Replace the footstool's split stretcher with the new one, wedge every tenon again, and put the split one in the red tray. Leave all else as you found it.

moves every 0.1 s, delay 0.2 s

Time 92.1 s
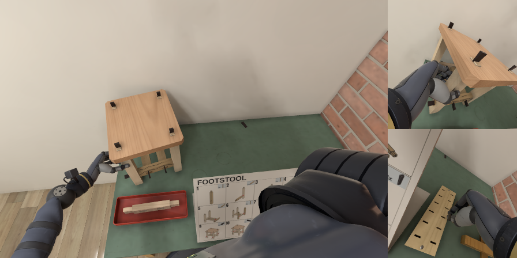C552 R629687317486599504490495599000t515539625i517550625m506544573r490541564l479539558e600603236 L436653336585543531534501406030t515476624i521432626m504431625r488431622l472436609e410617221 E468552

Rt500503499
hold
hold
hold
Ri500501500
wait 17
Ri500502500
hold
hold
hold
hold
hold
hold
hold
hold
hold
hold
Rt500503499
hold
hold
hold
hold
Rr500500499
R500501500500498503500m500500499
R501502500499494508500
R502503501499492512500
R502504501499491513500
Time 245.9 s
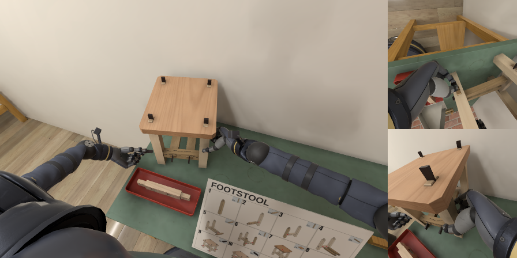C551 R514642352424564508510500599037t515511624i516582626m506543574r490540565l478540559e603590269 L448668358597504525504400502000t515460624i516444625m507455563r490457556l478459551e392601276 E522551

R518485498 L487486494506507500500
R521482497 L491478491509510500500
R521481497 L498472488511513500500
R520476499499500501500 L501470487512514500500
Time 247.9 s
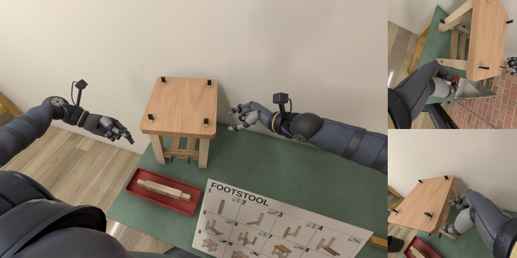C551 R534609352420560509516506599037t515511624i516582626m506543574r490540566l479539560e621561265 L444620346582518446476425438000t515460624i516444625m507455563r490457556l478459551e380582279 E522551

L501476503512514500500
L502475503512514500500
L504476503512514500500
L508477505511514500500
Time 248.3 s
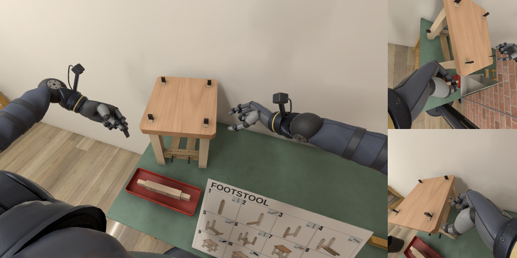C551 R534609352420560509516506599037t515511624i516582626m506543574r490540566l479539560e621561265 L444609347568530433461437432000t515460624i516444625m507455563r490457556l478459551e380577286 E522551

L512478506511514500500
L517479507512514500500
L521480508512514501500
L526481510512513500500
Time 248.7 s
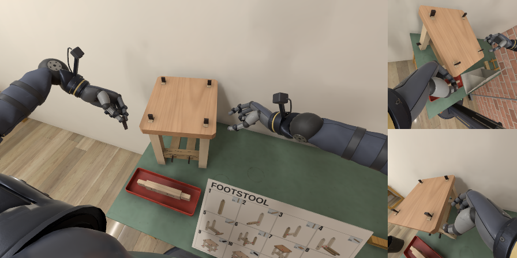C551 R534609352420560509516506599037t515511624i516582626m506543574r490540566l479539560e621561265 L446601348555541427449448432000t515460624i516444625m507455563r490457556l478459551e382575291 E522551

L529481511512513500500
L531482511512514500500
L528484510510512500500
L516491505506507500500
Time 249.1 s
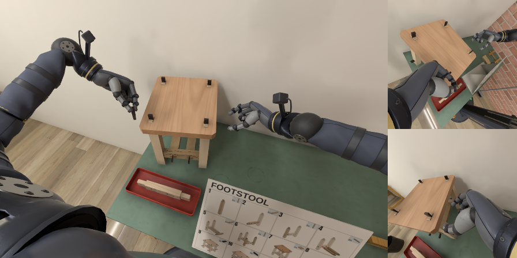C551 R534609352420560509516506599037t515511624i516582626m506543574r490540566l479539560e621561265 L456594352539555426435459436000t515460624i516444625m507455563r490457556l478459551e389577302 E522551

L505497501
hold
hold
hold
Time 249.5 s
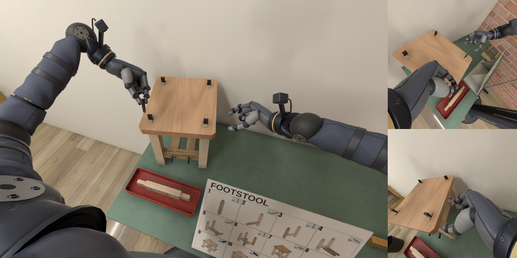C551 R534609352420560509516506599037t515511624i516582626m506543574r490540566l479539560e621561265 L463590355530562427428465440000t515460624i516444625m507455563r490457556l478459551e395579309 E522551

hold
B500500498
B500500493
B500500485
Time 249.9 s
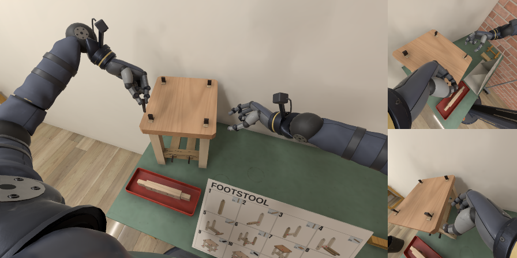C551 R534609352420560509516506599037t515511624i516582626m506543574r490540566l479539560e621561265 L463590355531562428428465440000t515460624i516444625m507455563r490457556l478459551e396579309 E522551

B500500477
B500500470
B500500464
R501500499 B500500457
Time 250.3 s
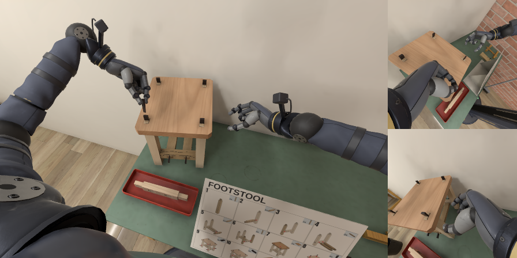C551 R534609352421560509516506599037t515511624i516582626m506543574r490540566l479539560e621561265 L463590355531562428428465440000t515460624i516444625m507455563r490457556l478459551e396579309 E522551

R501500499 L501500500 B500500451
B500500445
B500500440
B500500435
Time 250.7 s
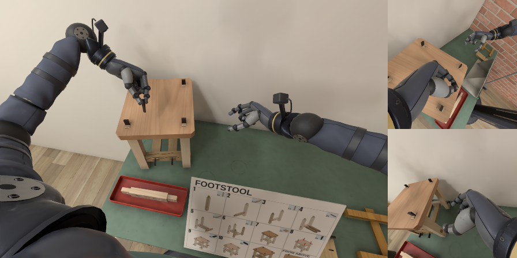C551 R534609352420560509516506599037t515511624i516582626m506543574r490540566l479539560e621561265 L463590355531562428428465440000t515460624i516444625m507455563r490457556l478459551e396579309 E522551

L501499499 B500500431
R501500499 L501499499 B500500426
B500500423
R501500499500501500500 B500500420
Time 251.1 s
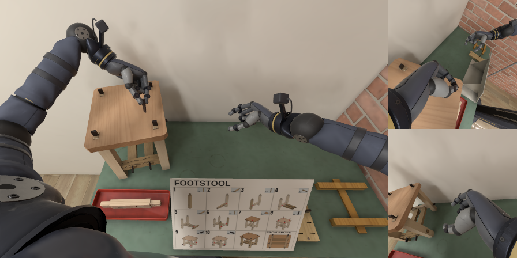C551 R534609352420560509516506599037t515511624i516582626m506543574r490540566l479539560e621561265 L464590355531562427428465440000t515460624i516444625m507455563r490457556l478459551e396579309 E522551

B500500418
B500500415
B500500414
B500500414
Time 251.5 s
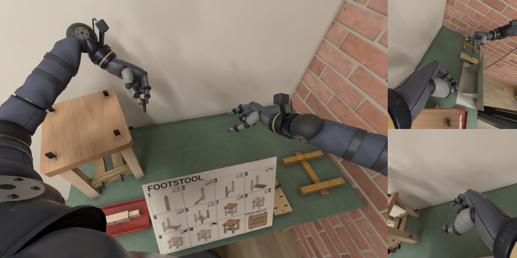C551 R535610351421560510516506598037t515511624i516582626m506543574r490540566l479539560e621562264 L464590355531562427428465440000t515460624i516444625m507455563r490457556l478459551e396579310 E522551

B500500414
B500500415
B500500416
B500500418
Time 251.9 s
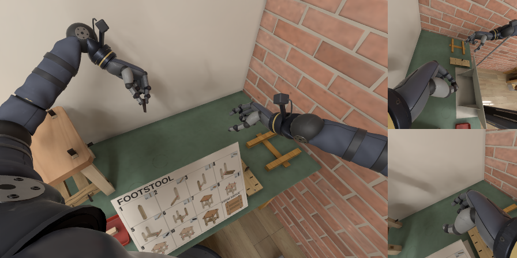C551 R535610351421560510516506598037t515511624i516582626m506543574r490540566l479539560e621562264 L464590355531562427428465440000t515460624i516444625m507455563r490457556l478459551e396579310 E522551

B500500420
B500500423
B500500427
B500500431
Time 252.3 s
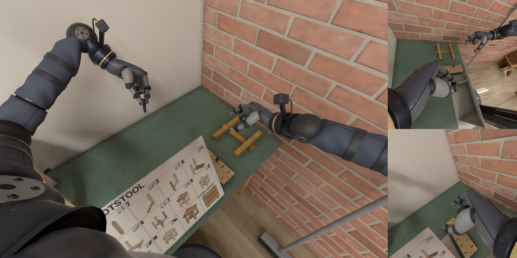C551 R535610351421560510516506598037t515511624i516582626m506543574r490540566l479539560e621562264 L464590355531562427428465440000t515460624i516444625m507455563r490457556l478459551e396579310 E522551

R499499500 B500500436
B500500442
B500500447
B500500453
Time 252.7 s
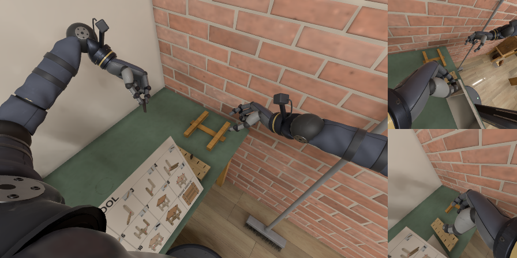C551 R534609351421560510516506598037t515511624i516582626m506543574r490540566l479539560e621562264 L464590355531562427428465440000t515460624i516444625m507455563r490457556l478459551e396579310 E522551

R499500500 L499500500 B500500459
B500500466
B500500472
B500500480
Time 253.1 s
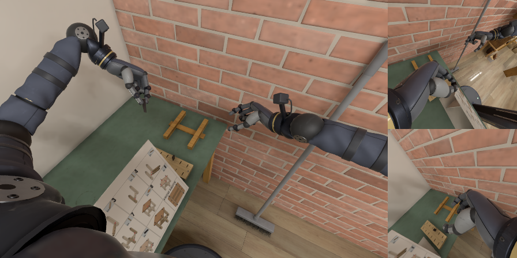C551 R534609352421560510516506598037t515511624i516582626m506543574r490540566l479539560e621562265 L464590355531562428428465440000t515460624i516444625m507455563r490457556l478459551e396579310 E522551

R499500500 L499500499 B500500487
R498500500500499500500 L498500499 B500500494
hold
hold
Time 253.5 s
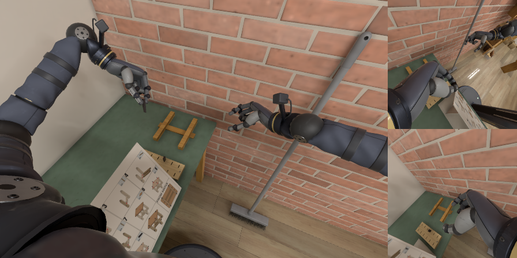C551 R534609352421560510516506598037t515511624i516582626m506543574r490540566l479539560e621562265 L463590355531562428428465440000t515460624i516444625m507455563r490457556l478459551e396579310 E522551

hold
hold
L498514499504506499500
L495529498507512497500
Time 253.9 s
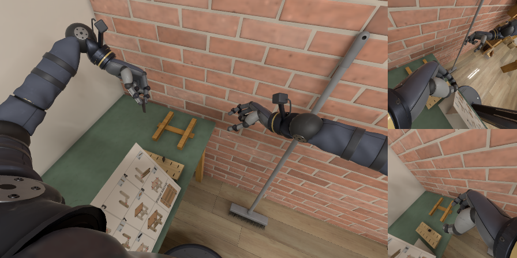C551 R534609352420560509516506599037t515511624i516582626m506543574r490540566l479539560e621562265 L463590355531562428428465440000t515460624i516444625m507455563r490457556l478459551e396579309 E522551

L494535498508515496500
L494535498509515496500
L494535498510515496500
L494535497509515497500
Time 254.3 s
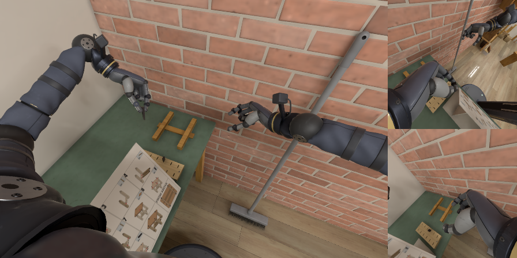C551 R534609352420560509516506599037t515511624i516582626m506543574r490540566l479539560e621562265 L461599354523566429419472448000t515460624i516444625m507455563r490457556l478459551e397582308 E522551

L494535497509515497500
L494535497509515497500
L494534497509514496500
L493534497509514496500
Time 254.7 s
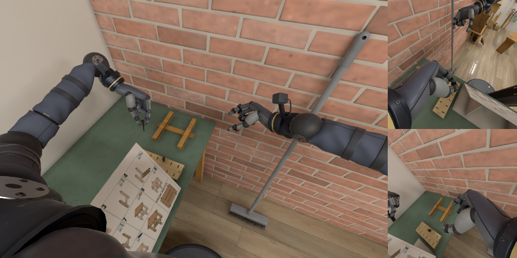C551 R534609352420560509516506599037t515511624i516582626m506543574r490540566l479539560e621562265 L458615354511575435408483464000t515460624i516444625m507455563r490457556l478459551e399587307 E522551

L493535497509515497500
L494535497510515497500
L494535497510515496500
L493535497509515496500
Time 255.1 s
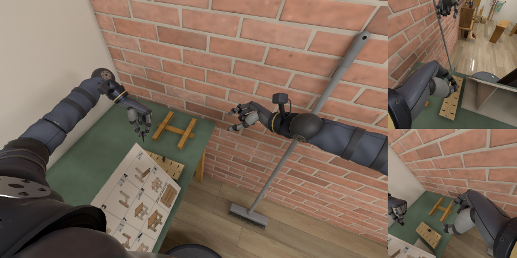C551 R534609352420560509516506599037t515511624i516582626m506543574r490540566l479539560e621562265 L455630353503582443402492484000t515460624i516444625m507455563r490457556l478459551e401592306 E522551

L493534497509515497500
L493534497509515497500
L493534497509515497500
L493535496509514496500
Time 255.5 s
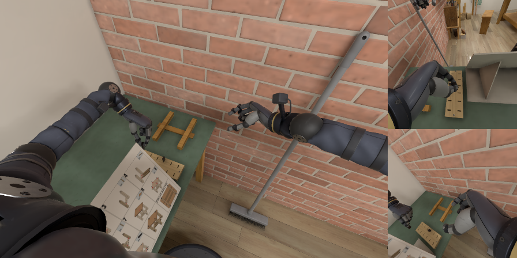C551 R534609352420560509516506599037t515511624i516582626m506543574r490540566l479539560e621562265 L452646352496589455400498505000t515460624i516444625m507455563r490457556l478459551e404596305 E522551

L493535496510514496500
L493535496510513497500
L495530497509509497500
L497523497508504497500
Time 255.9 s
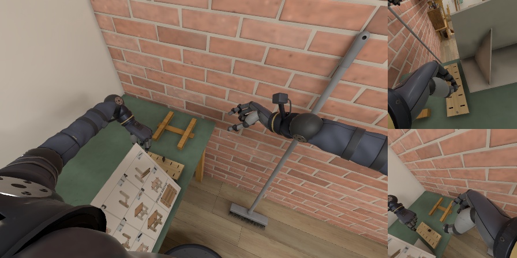C551 R534609352420560509516506599037t515511624i516582626m506543574r490540566l479539560e621562265 L448661351493595469403502526000t515460624i516444625m507455563r490457556l478459551e407599303 E522551

L499513498505501498500
hold
hold
R500500500
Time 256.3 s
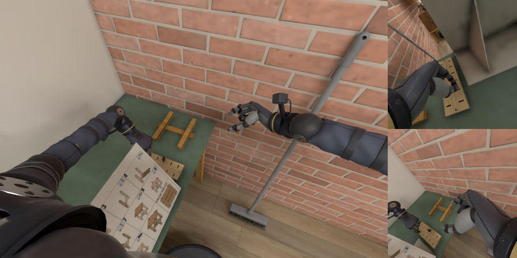C551 R534609352420560509516506599037t515511624i516582626m506543574r490540566l479539560e621562265 L447671350495598480406502534000t515460624i516444625m507455563r490457556l478459551e407602301 E522551

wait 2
L500501499
L500503500
L500504500500501500500
L500504501
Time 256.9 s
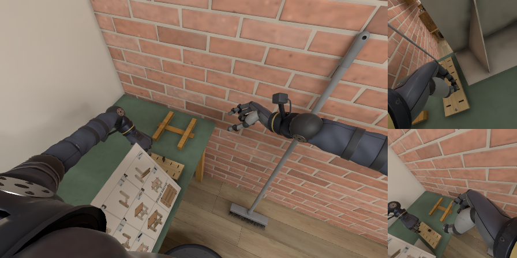C551 R534609352420560509516506599037t515511624i516582626m506543574r490540566l479539560e621562265 L447671350495598480406502534000t515460624i516444625m507455563r490457556l478459551e407602301 E522551

L500505501
L500505500
L500504501499500501500
L501505502496500502500
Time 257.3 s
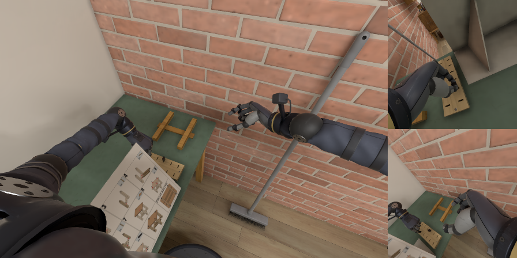C551 R534609352420560509516506599037t515511624i516582626m506543574r490540566l479539560e621562265 L447674350495598480406502535000t515460624i516444625m507455563r490457556l478459551e409602301 E522551

L502505503493500503500t500491497i502509497
L502504504491500504500
L501504504493501504500
L501504501496501502500
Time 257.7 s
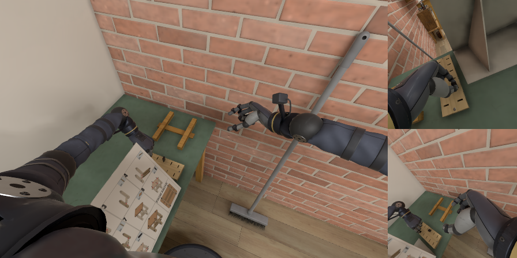C551 R534609352420560509516506599037t515511624i516582626m506543574r490540566l479539560e621562265 L447675351492596473406502535000t515460624i516444625m507455563r490457556l478459551e413603305 E522551

L501503500
L500502499
hold
L500500500
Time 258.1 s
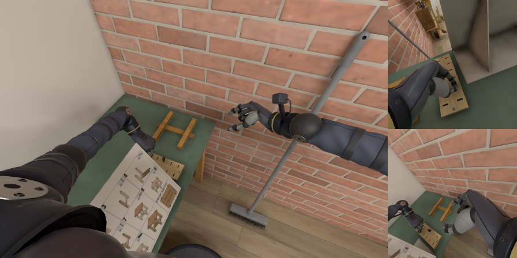C551 R534609352420560509516506599037t515511624i516582626m506543574r490540566l479539560e621562265 L448677352489594468407501536000t515460624i517445625m507455563r490457556l478459551e418603309 E522551

hold
hold
hold
L501500500
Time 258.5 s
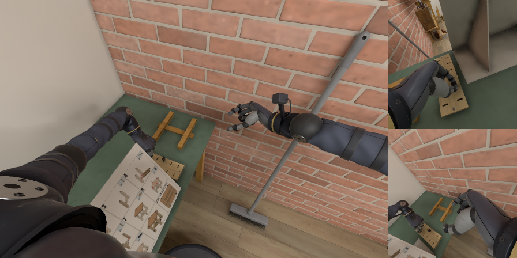C551 R534609352420560509516506599037t515511624i516582626m506543574r490540566l479539560e621562265 L448677352489594468407501536000t515460624i517445625m507455563r490457556l478459551e418603309 E522551

hold
hold
hold
Lt500496499i500505499
Lt499500500i500501500
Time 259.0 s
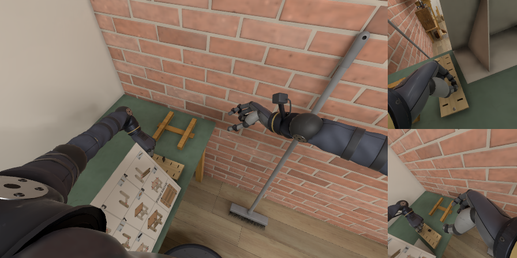C551 R534609352420560509516506599037t515511624i516582626m506543574r490540566l479539560e621562265 L448677352489594468407501536000t515460624i517445625m507455563r490457556l478459551e419603309 E522551

Lt500502500i500499500
Lt500503500i500497500
Lt500503500i500496500
Lt500509500i499492500m500500502r500501502l500501502
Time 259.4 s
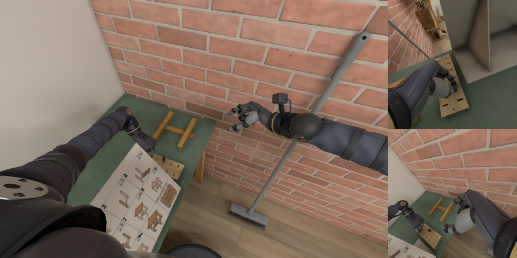C551 R534609352420560509516506599037t515511624i516582626m506543574r490540566l479539560e621562265 L448677352489594468407501536000t515463625i517443625m507455563r490457556l478459551e419603309 E522551

Li499494500m500499504r500504503l501503503
Lt500506500m500500505r500501505l500502505
Lm499502508r500501503
Lm500503505r500499505l500500502
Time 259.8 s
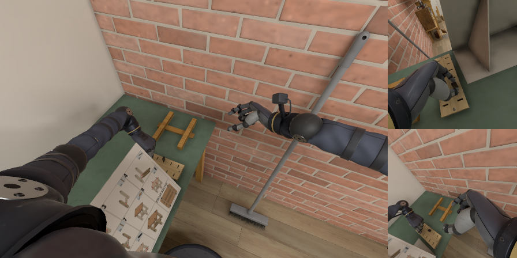C551 R534609352420560509516506599037t515511624i516582626m506543574r490540566l479539560e621562265 L448677352489594468407501536010t515470625i516436625m507455566r490459558l479461553e419603309 E522551

Li499500500m500501504r500501505l501500502
Lm500500502r500501505
Lr500500502l501500502
Lm500500502r500500501l500500502
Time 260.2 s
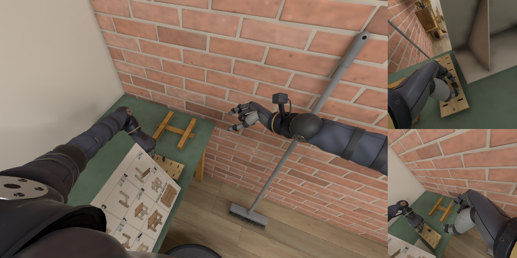C551 R534609352420560509516506599037t515511624i516582626m506543574r490540566l479539560e621562265 L448677352489594468407501536011t515472625i515435626m507457572r490459564l479461557e419603309 E522551

hold
R501498491 L500493500
R503494475499500499500 L500481500
R505491463498500498500 L500471500500499500500
R505490459498500498500 L502466501500497499500
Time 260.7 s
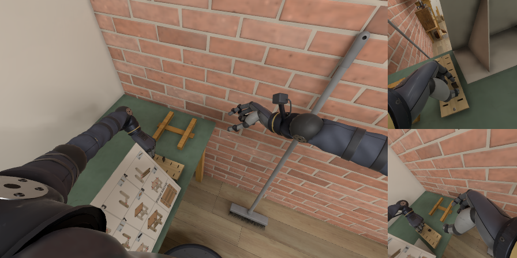C551 R534609350420560509516506599037t515511624i516582626m506543574r490540566l479539560e622562264 L448676352489594468407501536011t515472625i515435626m507457574r490460566l479461559e418602309 E522551

R504491459498500498500 L506464507499493499500
R504491461498500498500e514494474 L511463515498487499500e491490503
R504493471498500499500 L516462520498483498500
R502497486 L516462521498482498500
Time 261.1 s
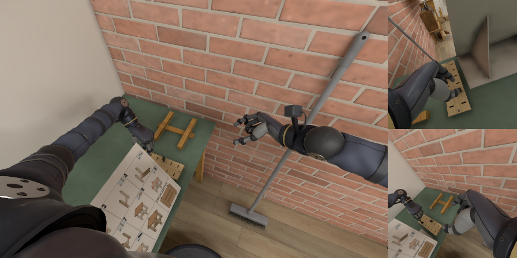C551 R536605334422563508516508598037t515511624i516582626m506543574r490540566l479539560e629563253 L449662353491594467405502531011t515472625i515435626m507457574r490460566l478461559e412600308 E522551

R500500496 L516462520498482498500
L516462520498482498500
L516462520498482497500
L516461520498482497500
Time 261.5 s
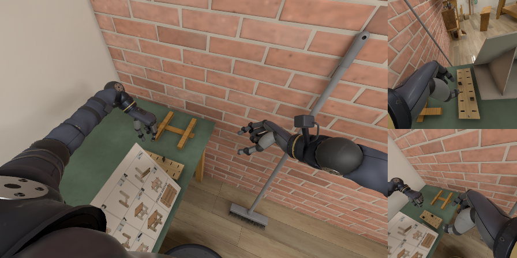C551 R537604326423563507517509598037t515511624i516582626m506543574r490540566l479539560e631562247 L456646362502593464400505506011t515472625i515435626m507457574r490460566l478461559e410596309 E522551

L517461519498482498500
L517461519498482498500
L516461519498482498500
L516462519498483498500
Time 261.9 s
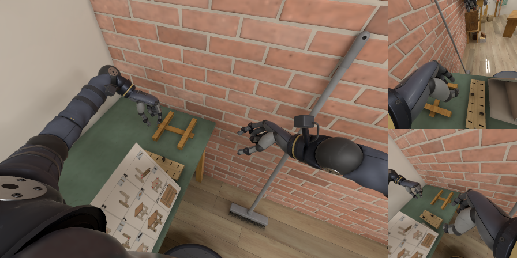C551 R537604326423563507517509598037t515511624i516582626m506543574r490540566l479539560e631561247 L464629370515592463403508479011t515472625i515435626m507457574r490460566l478461559e409594311 E522551

L517462520499483498500
L517462519499482498500
L516461519498482498500
L516461519498482498500
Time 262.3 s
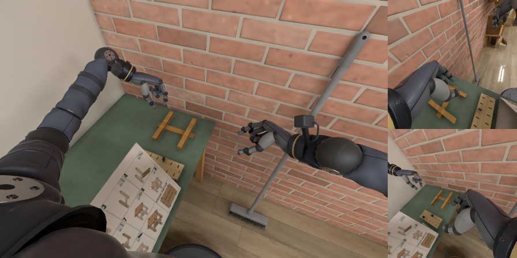C551 R537604326423563507516509598037t515511624i516582626m506543574r490540566l479539560e631561247 L471613378527590466411509455011t515472625i515435626m507457574r490460566l478461559e410591314 E522551

L517462519498482498500
L517462518498482498500
L513470514499486498500
L507485507500493499500
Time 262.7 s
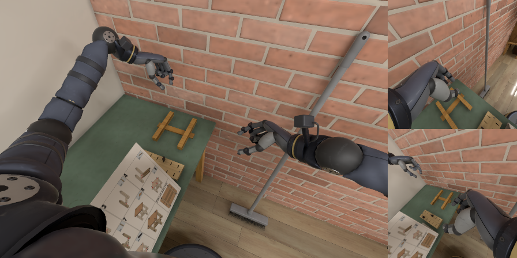C551 R537604326423563507516509598037t515511624i516582626m506543574r490540566l479539560e631561247 L479596387537589472427510432011t515472625i515435626m507457574r490460566l478461559e413587319 E522551

hold
L499500500
hold
hold
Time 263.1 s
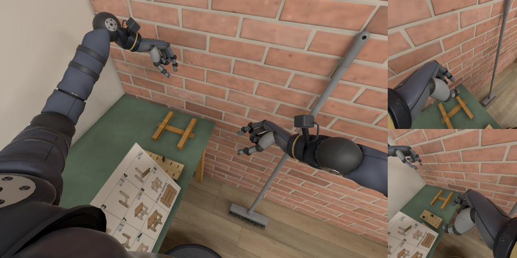C551 R537604326423563507516509598037t515511624i516582626m506543574r490540566l479539560e631561247 L482588391542588477436510423011t515472625i515435626m507457574r490460566l478461559e414585321 E522551

hold
R501499499
hold
hold
hold
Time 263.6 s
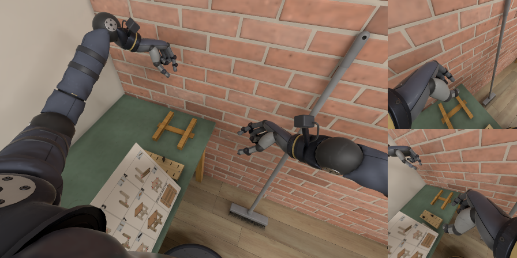C551 R537604326423563507516509598037t515511624i516582626m506543574r490540566l479539560e631561247 L482588391542588477436510424011t515472625i515435626m507457574r490460566l478461559e414585321 E522551

B500500504
B500500516
B500500534
R498500501 L497500500 B500500550
R496500501 B500500561
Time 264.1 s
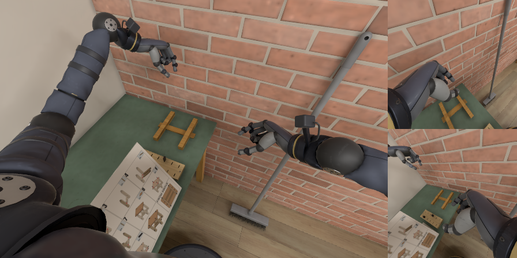C551 R537603326423563507517509598037t515511624i516582626m506543574r490540566l479539560e631561247 L482588391542588477436510424011t515472625i515435626m507457574r490460566l478461559e414585321 E522551

B500500567
L499500499 B500500567
B500500562
L501499499 B500500551
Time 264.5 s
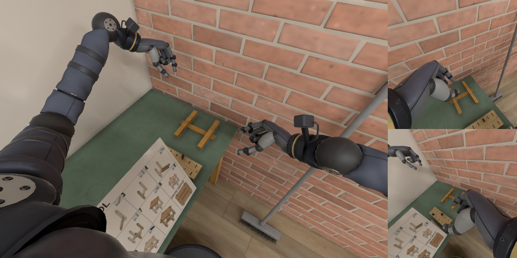C551 R537604326423563507516509598037t515511624i516582626m506543574r490540566l479539560e631561247 L482588391542588477436510424011t515472625i515435626m507457574r490460566l478461559e414585321 E522551

B500500536
L502499500 B500500518
R502500499 B497500504
R503500499 L504500499 B489500498
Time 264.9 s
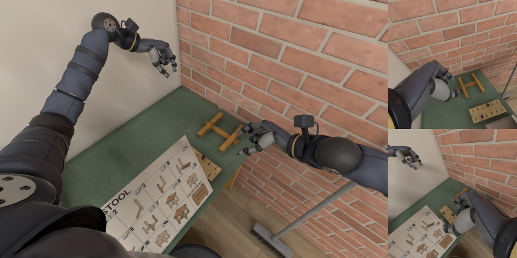C551 R537604326423564507516509598037t515511624i516582626m506543574r490540566l479539560e632561247 L482588391542588477436510424011t515472625i515435626m507457574r490460566l478461559e414585321 E522551

B479500498
B468500500
B459500500
B451500500
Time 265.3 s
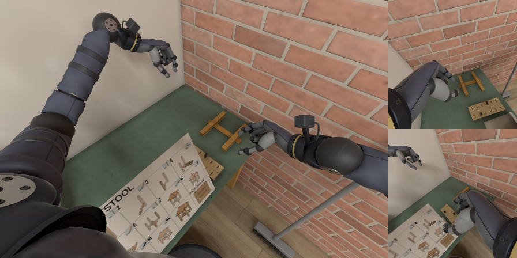C552 R537604326423563506516510598037t515511624i516582626m506543574r490540566l479539560e630561246 L482589390542588476436510424011t515472625i515435626m507457574r490460566l478461559e413585320 E522551

B444500500
B439500500
L500499499 B435500499
B432500499
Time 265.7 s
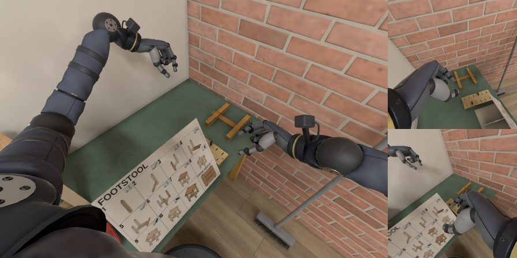C551 R537604326423563507516510598037t515511624i516582626m506543574r490540566l479539560e631561247 L482588391542588476436510424011t515472625i515435626m507457574r490460566l478461559e414585321 E522551

L499499499 B430500500
B430500500
B433500500
B437500500
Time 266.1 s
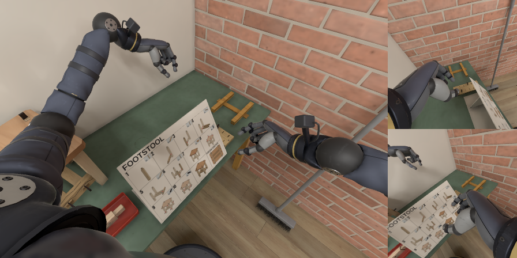C551 R537604326423563507516509598037t515511624i516582626m506543574r490540566l479539560e631561247 L482588391542588477436510424011t515472625i515435626m507457574r490460566l478461559e414585321 E522551

B442500500
B448500499
B456500499
B465500500
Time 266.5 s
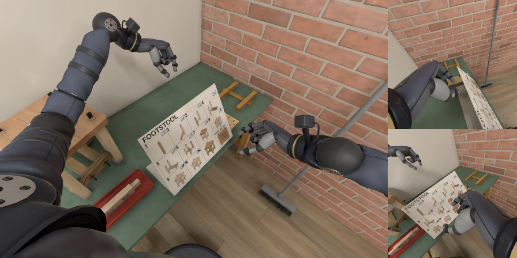C551 R537603326423564507517509598037t515511624i516582626m506543574r490540566l479539560e632561248 L482588391542588477436510424011t515472625i515435626m507457574r490460566l478461559e415585322 E522551

B475500500
B485500500
B495500501
B500500507
